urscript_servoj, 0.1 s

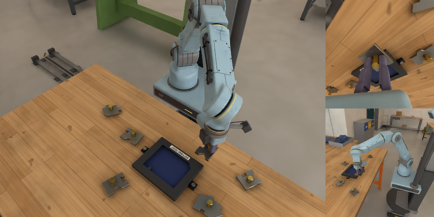R joints -50 34 -8 80 -18 79 47, 458 404 84, -1 0 -100, 46 89 -1, 15. Torso joints 404. Base. Camera 886 582 714, -52 -46 -72, -65 76 -1
servoj([-0.8751, 0.5924, -0.1361, 1.3964, -0.3061, 1.3804, 0.8182])
rq_move(202)
set_torso([0.404])
set_base([0.000, 0.000, 0.0000])

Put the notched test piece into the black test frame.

servoj([-0.8695, 0.6357, -0.2145, 1.3268, -0.2662, 1.4239, 1.0325])
rq_move(255)
